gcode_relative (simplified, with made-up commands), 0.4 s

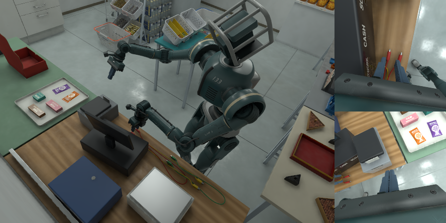R 579 -380 216, 48 23 -85, 42 -91 0, 0. L 481 -71 56, 21 -10 -97, -86 -50 -13, 25. Base. Camera 614 706 1080, -26 -63 -74, -95 28 10

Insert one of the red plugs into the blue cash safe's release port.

T1 G91 G1 X0.0 Y0.0 Z0.0 A0.0 B0.0 C0.0 S5.0
T2 G91 G1 X9.3 Y0.7 Z-26.1 A0.3 B0.0 C1.1 S25.0
